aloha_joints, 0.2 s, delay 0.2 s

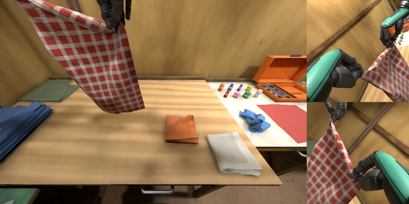R joints 143 30 -93 106 82 -49 55, 479 100 1241, 37 31 -87, 67 56 48, 0, tips 10 51 119, 24 47 123, 3 60 128, -13 48 122, -28 50 110. L joints 19 135 3 86 6 62 123, 477 308 1305, 31 -35 -88, -58 66 -47, 0, tips 15 -54 119, 23 -56 126, 4 -54 125, -13 -49 122, -28 -51 110. Torso joints 205. Base. Head 0 32. Camera 165 0 1261, 75 0 -66, 0 -100 0
[0.337, 2.348, 0.045, 1.499, 0.099, 1.089, 2.153, 0.00, 0.015, -0.054, 0.119, 0.023, -0.056, 0.126, 0.004, -0.054, 0.125, -0.013, -0.049, 0.122, -0.028, -0.051, 0.110, 2.489, 0.524, -1.620, 1.856, 1.428, -0.851, 0.961, 0.00, 0.010, 0.051, 0.119, 0.024, 0.047, 0.123, 0.003, 0.060, 0.128, -0.013, 0.048, 0.122, -0.028, 0.050, 0.110, 0.205, 0.000, 0.000, 0.000, 0.001, 0.551]

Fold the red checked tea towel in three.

[0.342, 2.350, 0.044, 1.495, 0.099, 1.097, 2.157, 0.00, 0.019, -0.071, 0.108, 0.019, -0.036, 0.117, 0.005, -0.045, 0.121, -0.013, -0.050, 0.122, -0.028, -0.051, 0.110, 2.489, 0.522, -1.620, 1.859, 1.425, -0.852, 0.966, 0.00, 0.018, 0.072, 0.108, 0.020, 0.037, 0.118, 0.004, 0.044, 0.120, -0.013, 0.048, 0.122, -0.028, 0.050, 0.110, 0.205, 0.000, 0.000, 0.000, 0.000, 0.553]
